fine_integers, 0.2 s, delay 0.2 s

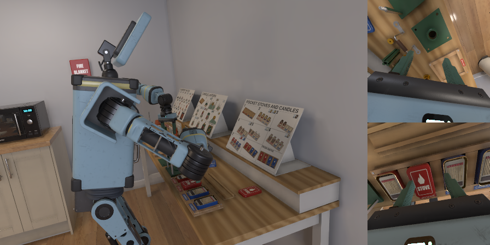R 335 -140 867, 0 -1 -100, -1 -100 1, 68. L 344 294 988, 0 -1 -100, -70 71 0, 67. Base. Camera -11 -1135 1386, 30 93 -23, 94 -33 -10
33463,-13969,86674,31353,-87,69,6770,34407,29429,98820,11935,-29016,106,6720,0,0,0

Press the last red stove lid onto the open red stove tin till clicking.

42404,-20407,87070,31354,60,-44,6770,34436,29406,98781,11932,-29010,93,6720,3,-10,1
